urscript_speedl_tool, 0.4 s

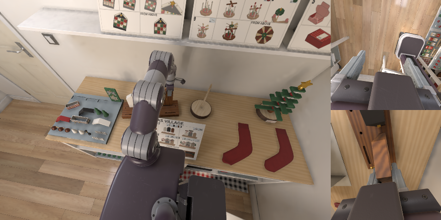R 30 772 613, 0 100 0, -4 0 100, 28. L -433 621 -453, 0 100 0, 17 0 98, 94. Base. Head -80 59. Camera 962, 0 86 51, 100 0 0

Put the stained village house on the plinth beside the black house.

speedl(in_tool([-0.002, -0.001, 0.020, 0.00, 0.00, 0.00]), a=5) # right
rq_move(195) # right
speedl(in_tool([0.000, 0.000, 0.000, 0.00, 0.00, 0.00]), a=5) # left
rq_move(0) # left
set_base([0.000, 0.000, 0.000])
set_head([0.00, 0.00])
